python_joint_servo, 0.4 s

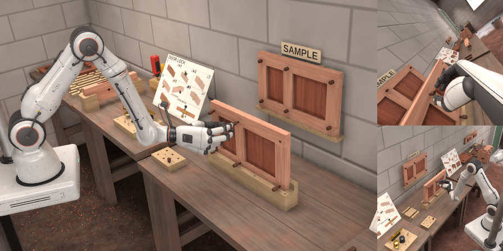R joints -6 39 124 47 -80 100, 758 14 276, 92 35 -15, 36 -93 0, 22, tips 21 45 177, 34 88 178, 9 89 178, -14 57 87, -31 56 79. Torso joints 560. Base. Camera 366 -1382 1044, 16 87 -46, 97 -23 -10
arm.servo_j([-0.112, 0.685, 2.158, 0.826, -1.393, 1.747])
arm.gripper.move(0.022)
arm.move_thumb(0.021, 0.045, 0.177)
arm.move_index(0.034, 0.088, 0.178)
arm.move_middle(0.009, 0.089, 0.178)
arm.move_ring(-0.014, 0.057, 0.087)
arm.move_little(-0.031, 0.056, 0.079)
torso.move(0.560)
base.move(0.000, 0.000, 0.000)

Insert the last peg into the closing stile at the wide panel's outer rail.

arm.servo_j([-0.001, 0.613, 2.333, 0.483, -1.484, 1.592])
arm.move_thumb(0.021, 0.046, 0.177)
arm.move_ring(-0.014, 0.057, 0.093)
arm.move_little(-0.030, 0.055, 0.084)
